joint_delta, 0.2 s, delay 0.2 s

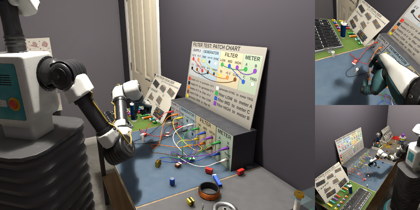R joints -3 29 135 20 -89 40, 402 -291 178, 6 19 -98, 96 -29 1, 25, tips 17 19 106, 16 74 108, 7 44 74, -10 40 66, -21 39 59. Torso joints 446. Base. Camera -703 -717 637, 91 27 -32, 27 -96 -3

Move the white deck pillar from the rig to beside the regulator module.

R483558524545512544501t500500500i499501500m500500500r500500499l500500500 B500500500
